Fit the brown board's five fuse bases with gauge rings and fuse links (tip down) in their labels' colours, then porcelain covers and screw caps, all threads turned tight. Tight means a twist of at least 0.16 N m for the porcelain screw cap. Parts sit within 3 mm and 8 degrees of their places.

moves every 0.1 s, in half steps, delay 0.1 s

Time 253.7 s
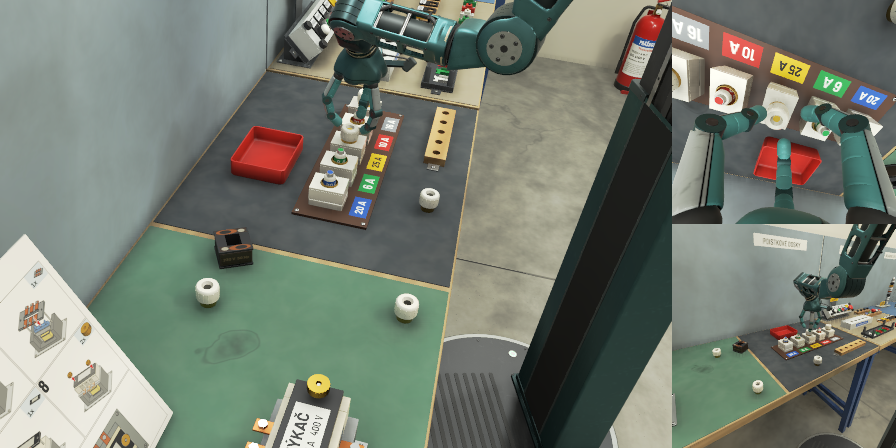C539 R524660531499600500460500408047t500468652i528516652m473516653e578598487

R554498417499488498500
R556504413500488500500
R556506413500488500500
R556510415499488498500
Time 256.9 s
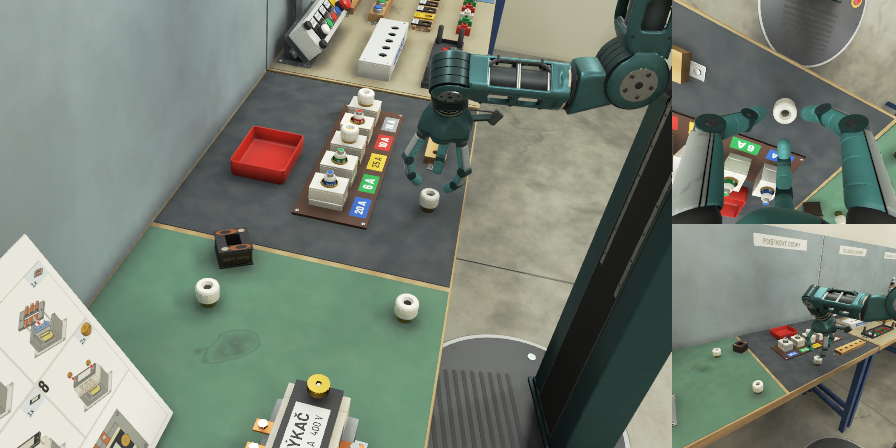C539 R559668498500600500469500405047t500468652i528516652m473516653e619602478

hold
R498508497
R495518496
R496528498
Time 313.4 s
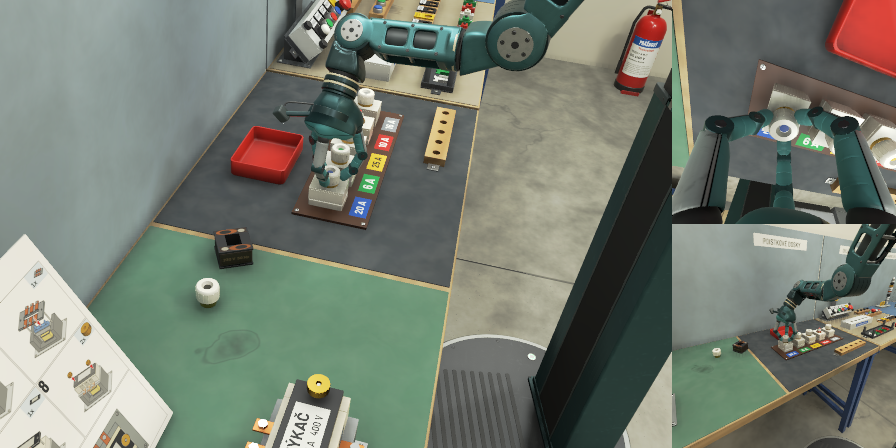C539 R511669497501600499551500586029t500477652i520511652m480511651e579596490

R502500499i485490492m513492493
Ri485490492
Ri485490492
Rt500509497i489492495m510494496
Rt500503499i496497499m504498499
Rt500499500i501500500m499500500
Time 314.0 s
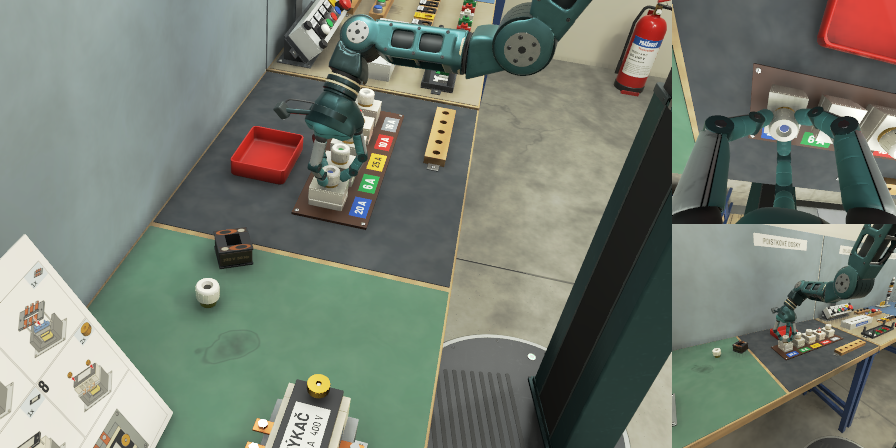C539 R511669497501600500554500584030t500477652i520512652m480512652e580597489

Rt500499500
Rt500498500i501501500m498501500
Rt500498500i501501500m498501500
Rt500494500i505503500m495503500
Rt500494500i507504499m495503500
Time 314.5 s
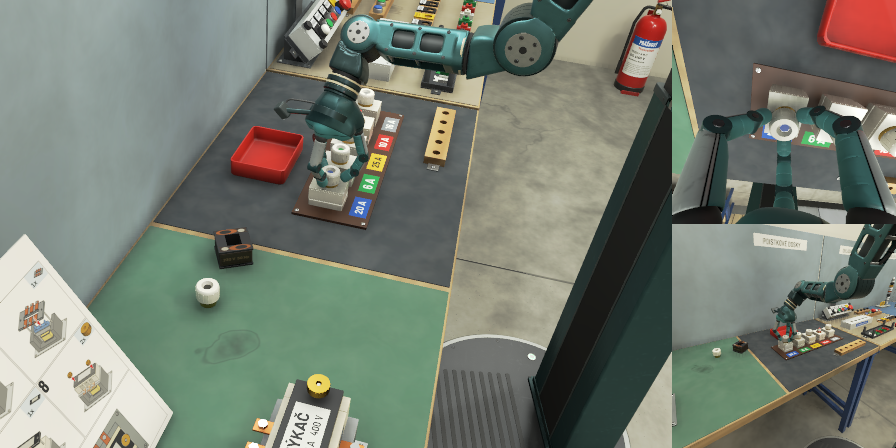C539 R511669497501600500554500584036t500474652i523513653m478513652e581597489

Ri505503499
Ri502501500m497502501
R500500500500496500500
R500500500500474500500
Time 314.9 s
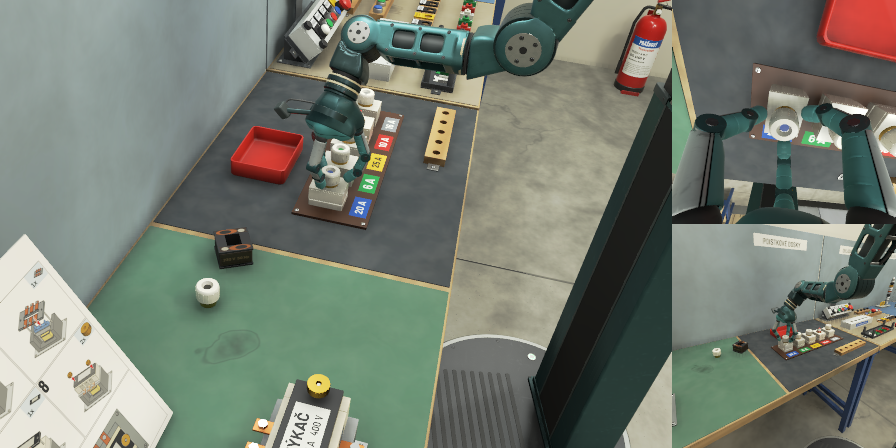C539 R511669497501600500554500584047t500468652i528516652m473516652e581597489

R498500501500448500500
R498500501500422500500
R498500501499404498500
R498498501499396498500
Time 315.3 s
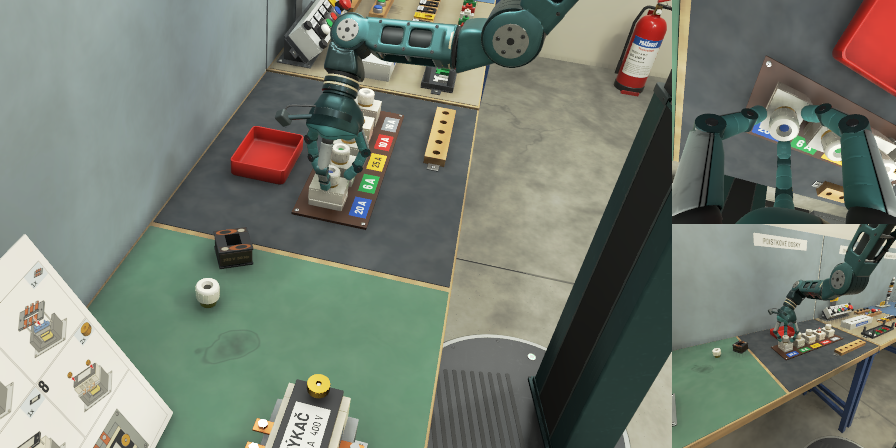C539 R511669497500600500512500599047t500468652i528516652m472516653e570592493

R499498498500394500500
R501500497500396500500
R499498498499396498500
R499498498499394498500
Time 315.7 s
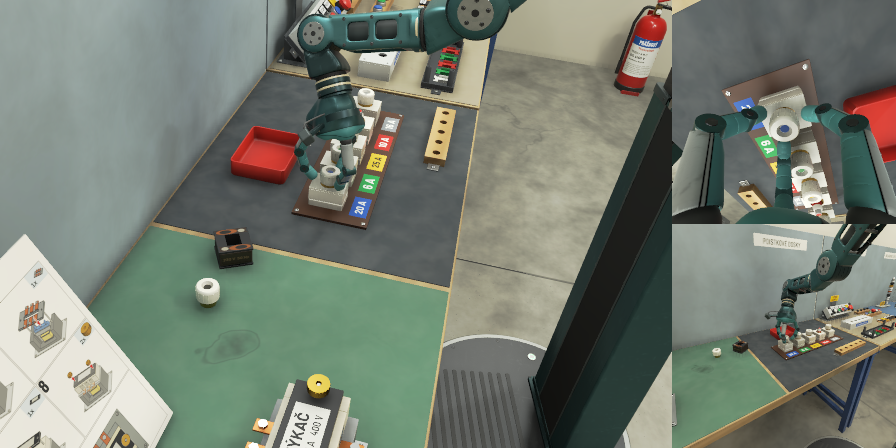C539 R511670498500600501437500578047t500468652i528516652m472516653e555582494

R499498498500394500500
R500498500500396500500
R500496500500394500500
R499488498500394500500
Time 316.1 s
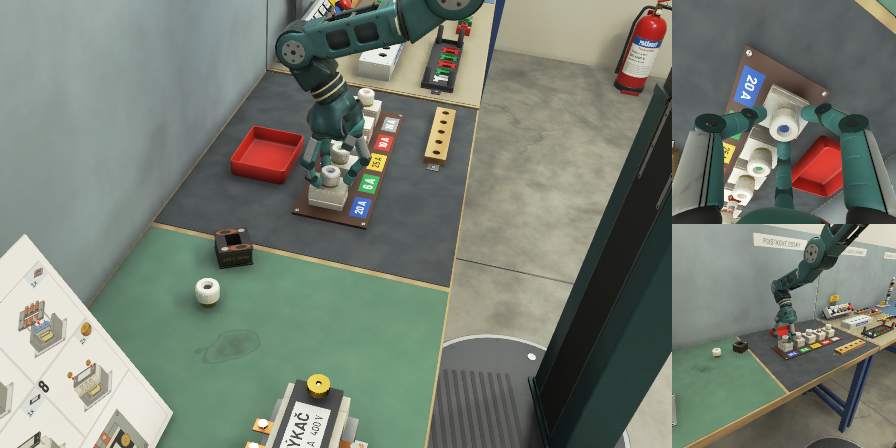C539 R511669498500600500400500509047t500468652i528516652m472516653e550579488

R502480499502396499500
R501470497502406499500
R496464491500414500500
R483470468500412500500
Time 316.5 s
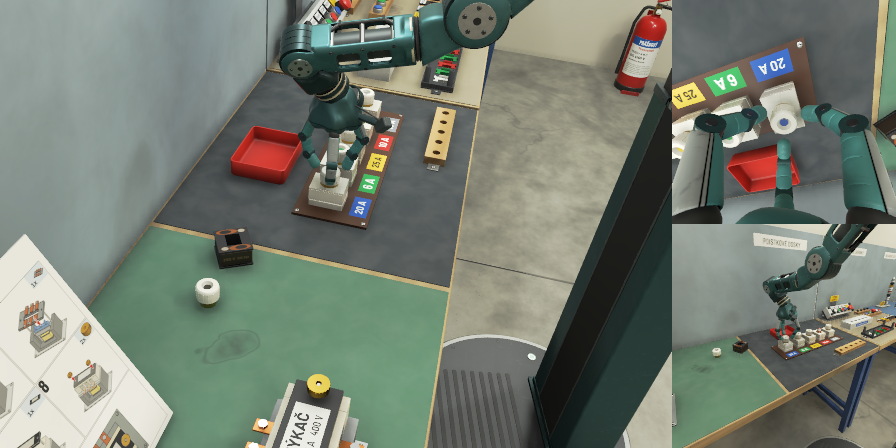C539 R511664497500600500421500439047t500468652i528516652m472516653e561588481

R467482445500406500500
R457492430500400500500
R455500424500396500500
R455506424500396500500
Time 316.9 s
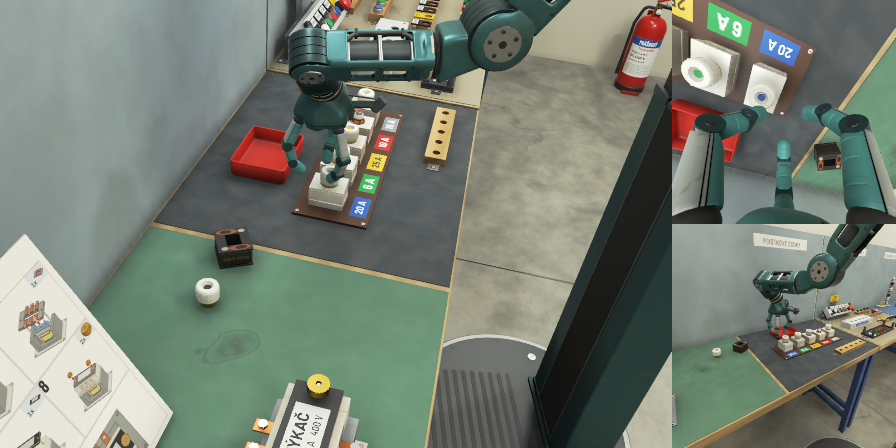C539 R503660485500600500482500402047t500468652i528516652m472516653e565590473

R456508426500396500500
R457512427500398500500
R457516430498402501500
R462522438497414499500
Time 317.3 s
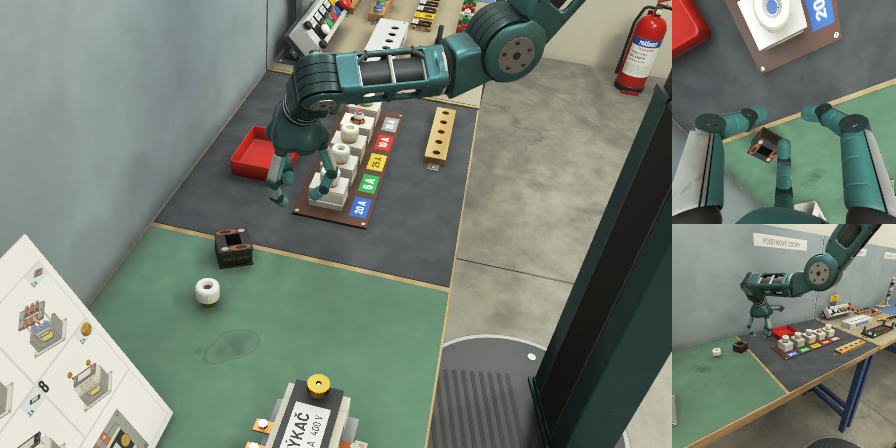C539 R494662469501600501557500418047t500468652i528516652m472516653e566590468

R470526453498432501500
R482526471498462501500
R495522489498486501500
R500514500
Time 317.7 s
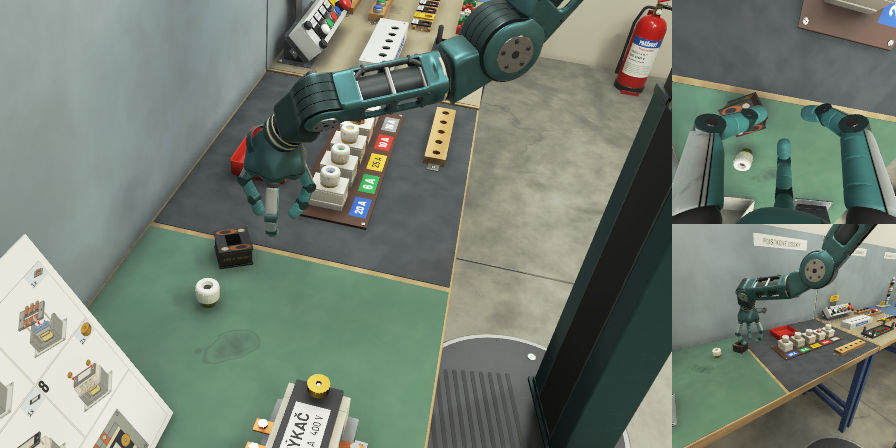C539 R488667460501600501585500448047t500468652i528516652m472516653e563588466

hold
R501500502497502499500
hold
R500500500
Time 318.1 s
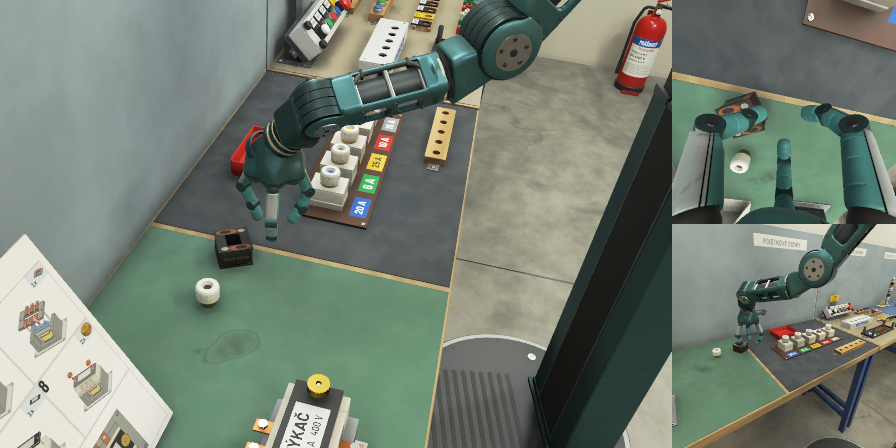C539 R488669460501600500586499448047t500468652i528516652m472516653e563588466

B501500501
B509500509
B524500523
B539501540
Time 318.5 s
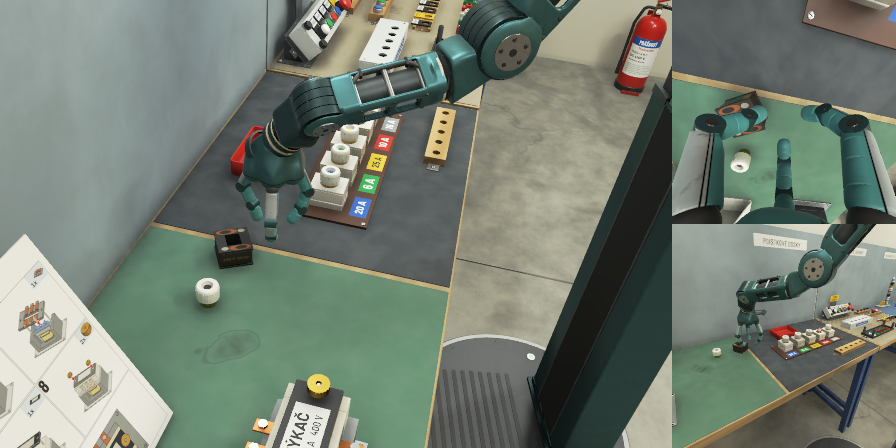C539 R487668458500600500586500449047t500468652i528516652m472516653e559588465

R491508497 B549503552
R489508495 B552503553
B547502546
B536502535
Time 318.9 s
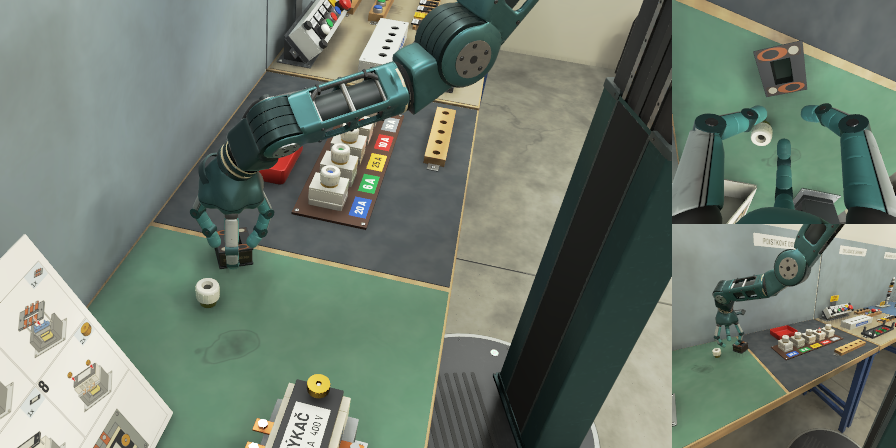C539 R468669437501600500592499462047t500468652i528516652m472516653e540588454

B520501522
R511492505
hold
hold
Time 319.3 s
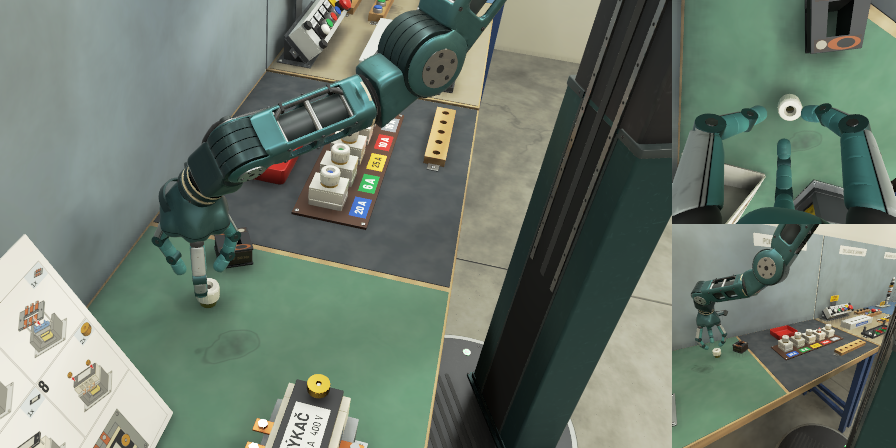C539 R464669428501600500594499467047t500468652i528516652m472516653e536588451

R498500501
hold
hold
hold
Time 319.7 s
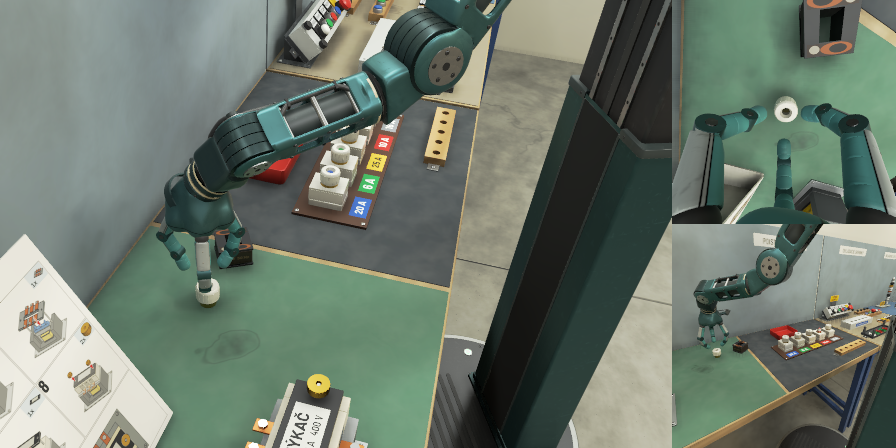C539 R464669429501600500594499467047t500468652i528516652m472516653e536588451

hold
hold
hold
hold
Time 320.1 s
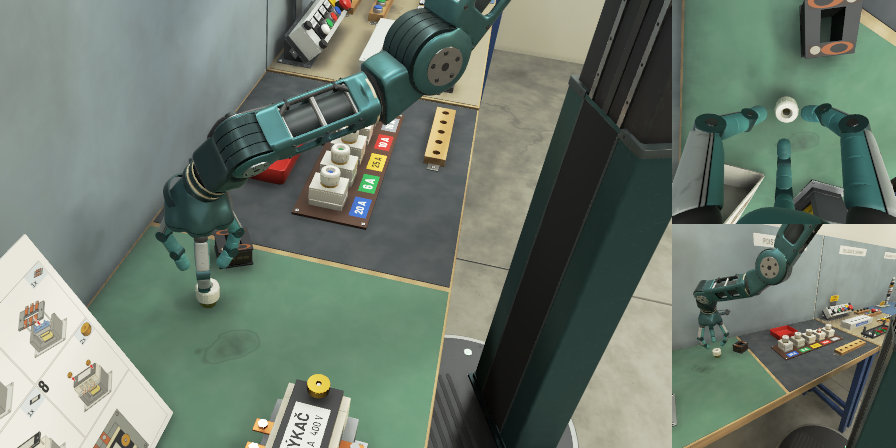C539 R464668429501600500594499467047t500468652i528516652m472516653e536588451

hold
hold
R506514501
R508528504501498502500
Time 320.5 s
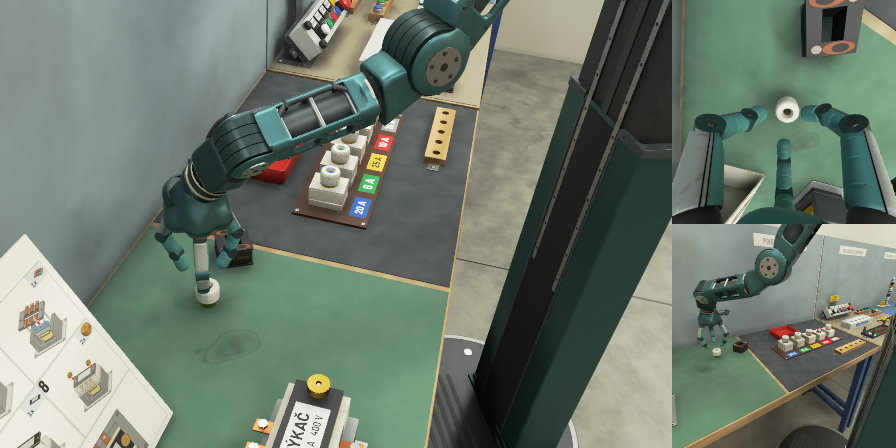C539 R464669429501600500594499467047t500468652i528516652m472516653e536588451

R504536502
R500536500
R499528498
R500518500
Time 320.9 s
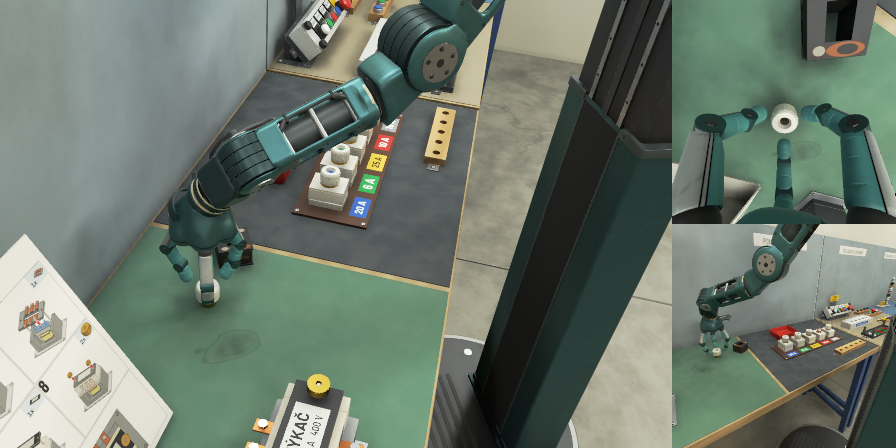C539 R465677430500600501595500467047t500468652i528516652m472516653e532585449

R502508499
R502502499498500501500
hold
hold
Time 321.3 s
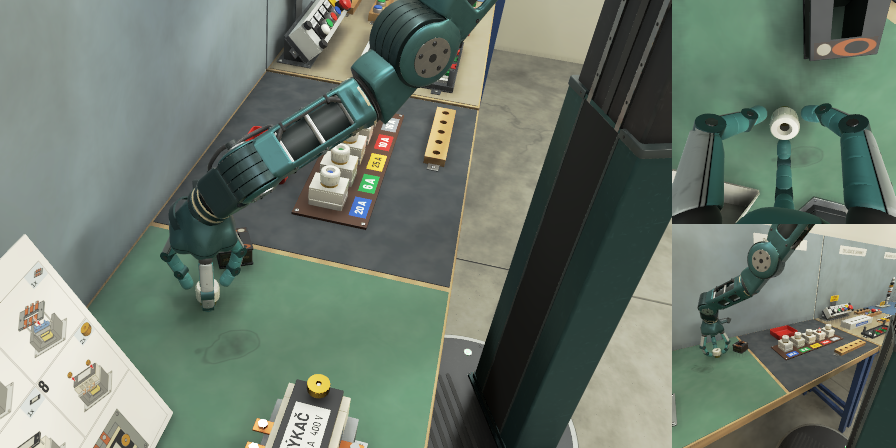C539 R465678429500600500595500467047t500468652i528516652m472516653e532585449

hold
hold
R498500501
hold
R498498501
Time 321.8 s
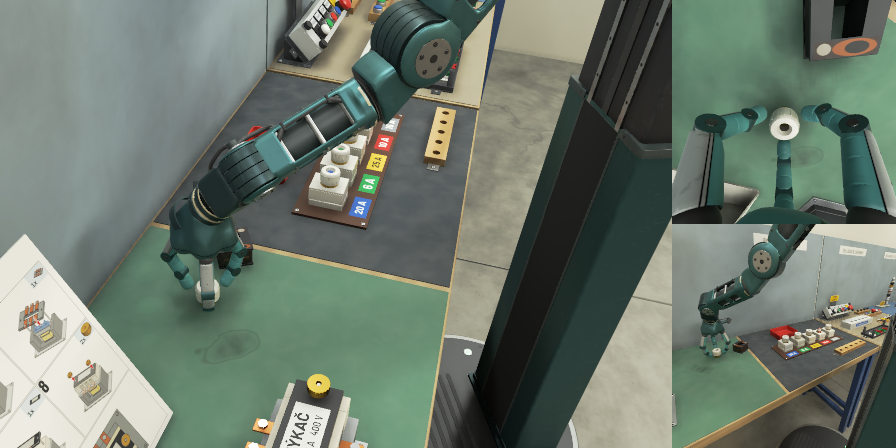C539 R465678430500600500595500467047t500468652i528516652m472516653e531585449

hold
hold
hold
Rt500505500i495497500m505497500
Rt500510500i490494500m510494500
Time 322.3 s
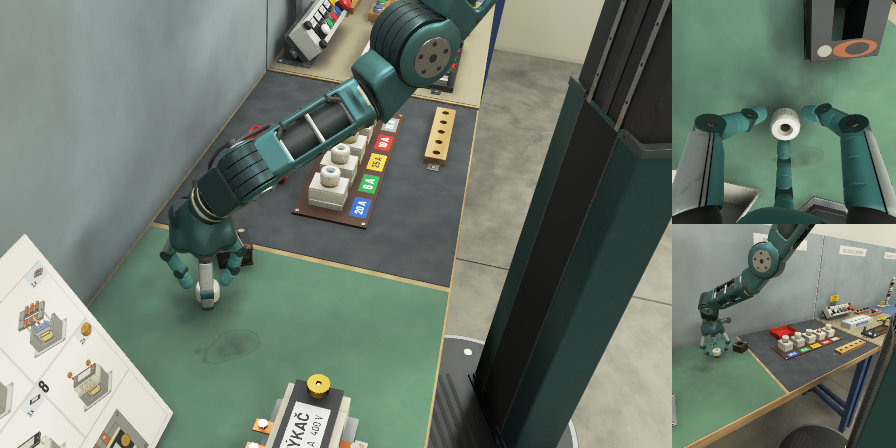C539 R465678430500600500595500467046t500469652i527516652m473516653e531585449

Rt500506501i495497500m505497500
Rt500504499i495497498m506496498
Rt500505497i491495495m510494495
Rt500509495i486492493m514492493
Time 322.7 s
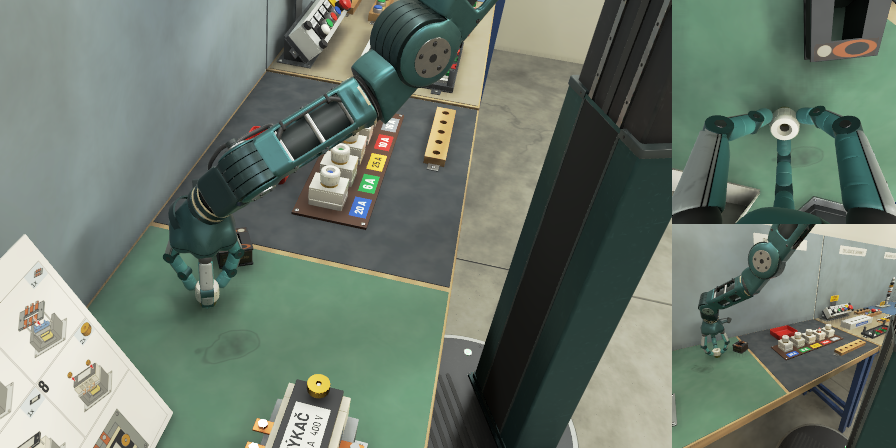C539 R465678430500600500595500467032t500476652i521512652m479512652e532585449

R498492501
R498478501t500508497i488493495
R505462511500502500500
R515450529500506500500
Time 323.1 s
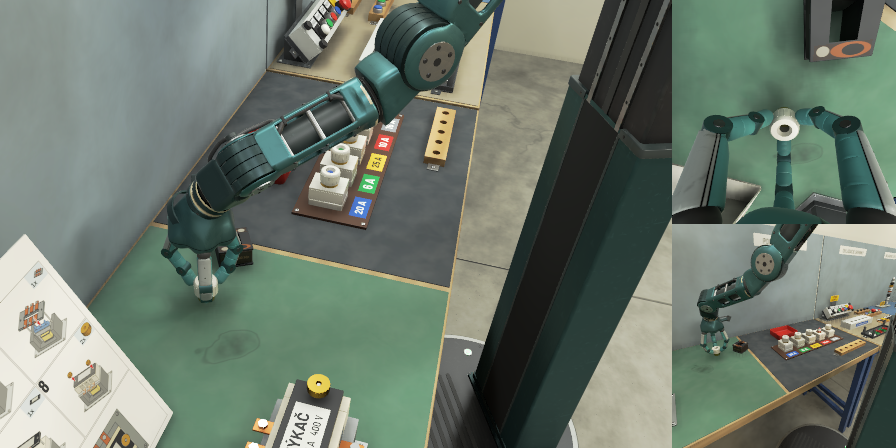C539 R465674431500600500594500467031t500477651i521512651m479512652e536588451

R525446546500510500500
R535452568500512500500
R542464585500516500500
R545478593501518497500
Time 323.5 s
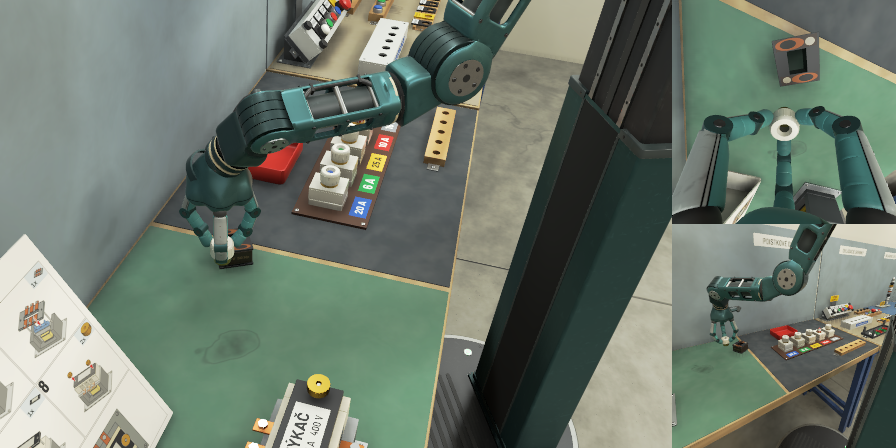C539 R472663445499600500591500458031t500477651i521512652m479512652e550597461

R545486593502518499500
R545490593500518500500
R546492595500518500500
R546490595502518499500
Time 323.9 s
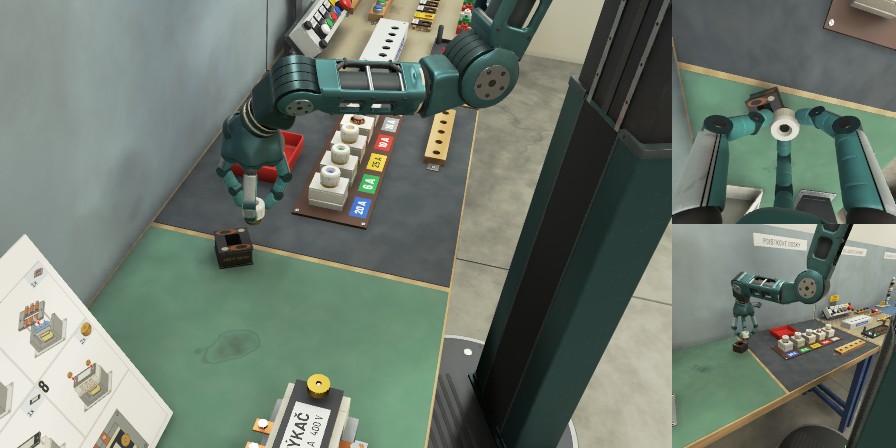C539 R482661465500600499584500446031t500477651i521512652m479512652e562601469

R546490595502518499500
R547492596502518499500
R546492595502518499500
R546490595502518499500
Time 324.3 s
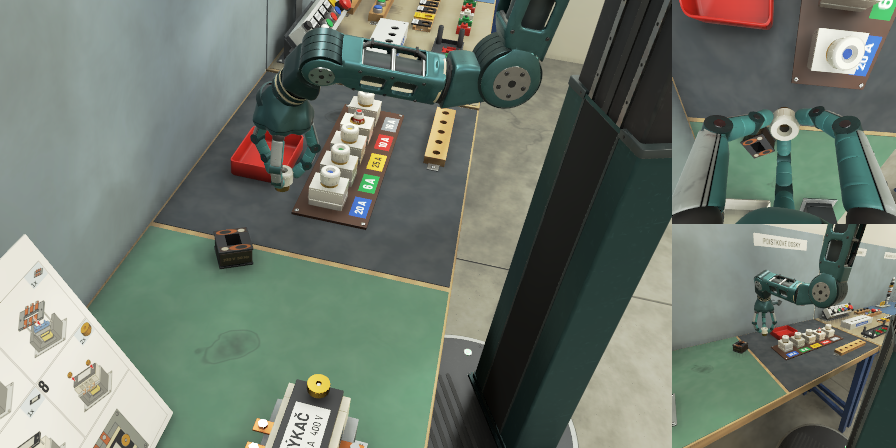C539 R493659486500600499576499435031t500477651i521512652m479512652e572602472

R545490593502518499500
R546492595503518501500
R546492595501518502500
R547490594500518500500
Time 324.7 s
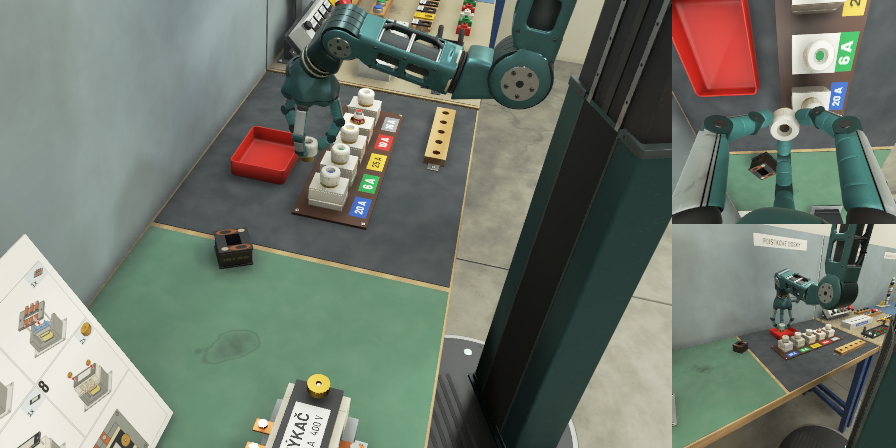C539 R503657507500600499566500425031t500477651i521512652m479512652e577602473

R546490595502518499500
R546490595502518499500
R546490595502518499500
R546490595502518499500
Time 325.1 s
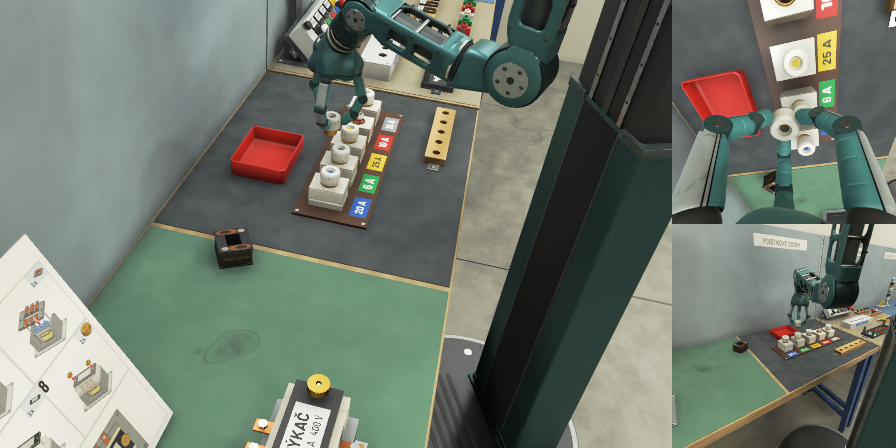C539 R513655528500600499555499417031t500477651i521512652m479512652e575602474

R546494595502516499500
R545496593502516499500
R542500585502516499500
R536508570502514499500
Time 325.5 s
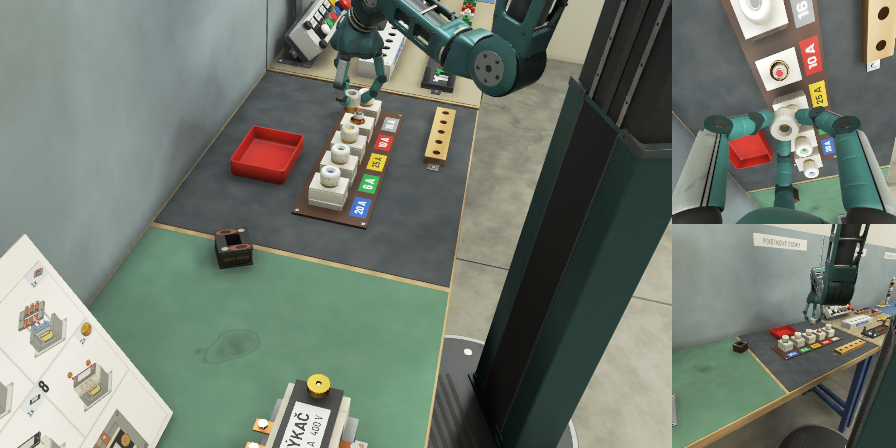C539 R523654548500600499544499410031t500477651i521512652m479512652e571602481

R525516551502510499500
R513518525
R505518507
R500510500t500507498
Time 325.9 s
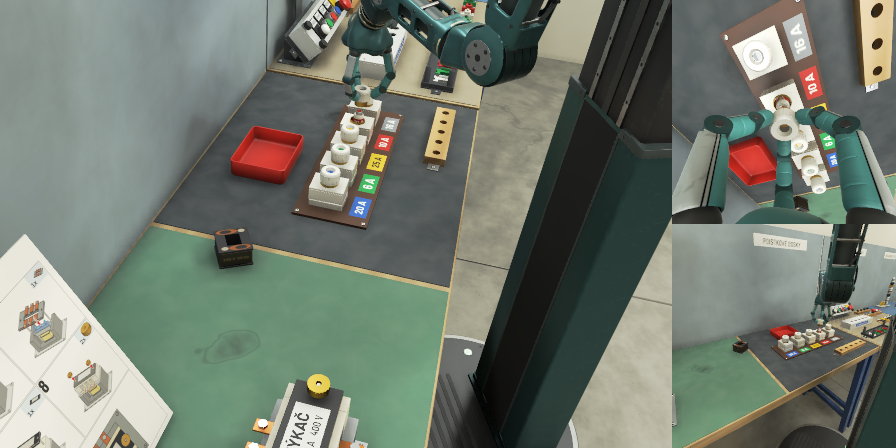C539 R526658555500600500540499409031t500477651i521512652m479512652e570601485

hold
hold
hold
R497512502501502502500
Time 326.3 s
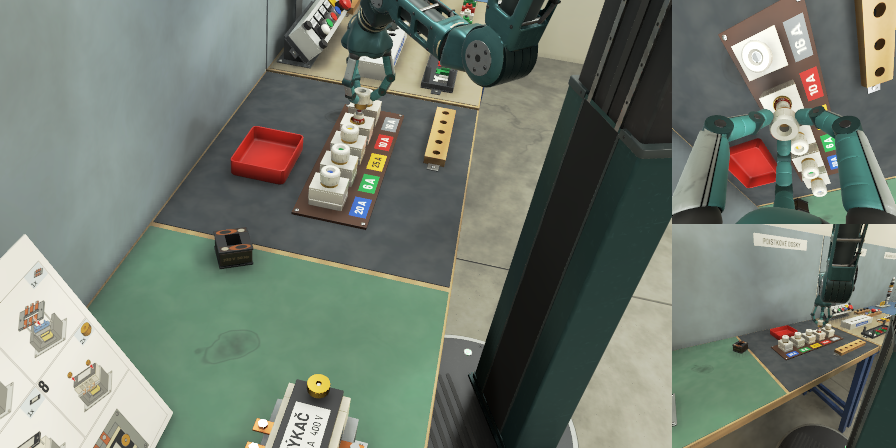C539 R526658555501600500540500409031t500477652i521512652m479512652e570601485

R495526503
R497532502
R498532501
R498524501
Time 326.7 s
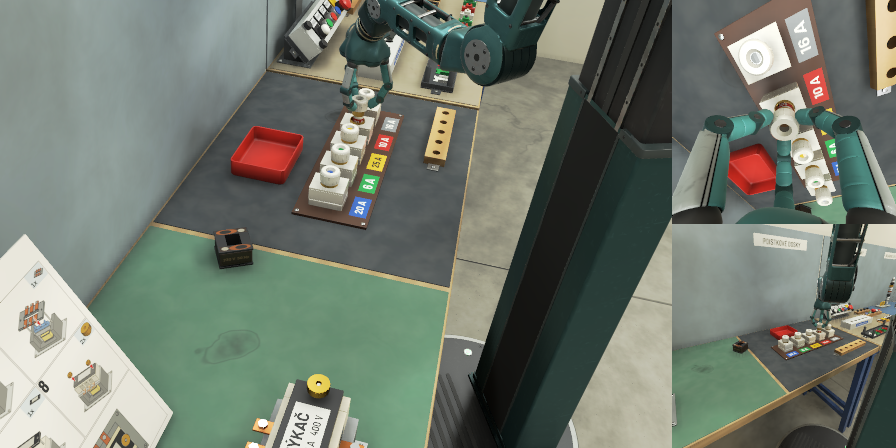C539 R525665556500600500540500408031t500477652i521512652m479512652e569601485

R500514500
R500506500
hold
hold
